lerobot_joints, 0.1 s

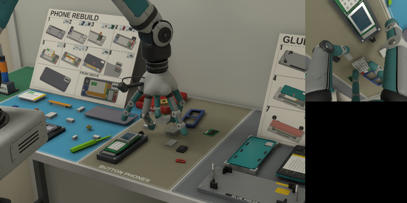R joints 32 29 113 1 38 -20, 479 -255 62, 1 0 -100, 98 -21 1, 62, tips 0 -37 143, 96 -31 142, 24 31 144, -25 31 145, -99 -32 141. Torso joints 652. Base. Camera -682 -700 644, 86 34 -39, 35 -93 -4
{"j1.pos": 31.5, "j2.pos": 29.3, "j3.pos": 112.5, "j4.pos": 0.6, "j5.pos": 37.7, "j6.pos": -19.6, "grip.pos": 39, "thumb_x.pos": 0.0, "thumb_y.pos": -36.9, "thumb_z.pos": 143.4, "index_x.pos": 96.0, "index_y.pos": -31.0, "index_z.pos": 141.9, "middle_x.pos": 24.4, "middle_y.pos": 31.4, "middle_z.pos": 144.4, "ring_x.pos": -24.5, "ring_y.pos": 31.2, "ring_z.pos": 144.9, "little_x.pos": -98.5, "little_y.pos": -32.0, "little_z.pos": 140.9, "t1.pos": 652.4, "forward.pos": 0.0, "left.pos": 0.0, "turn_left.pos": 0.0}

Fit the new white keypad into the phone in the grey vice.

{"j1.pos": 31.0, "j2.pos": 23.0, "j3.pos": 121.6, "j4.pos": 0.6, "j5.pos": 35.1, "j6.pos": -19.6, "grip.pos": 37, "thumb_x.pos": 0.0, "thumb_y.pos": -36.7, "thumb_z.pos": 143.6, "index_x.pos": 95.7, "index_y.pos": -31.0, "index_z.pos": 142.1, "middle_x.pos": 22.0, "middle_y.pos": 30.6, "middle_z.pos": 144.8, "ring_x.pos": -22.4, "ring_y.pos": 31.1, "ring_z.pos": 144.8, "little_x.pos": -102.8, "little_y.pos": -33.3, "little_z.pos": 136.9, "t1.pos": 652.3, "forward.pos": 0.1, "left.pos": -0.1, "turn_left.pos": 0.0}
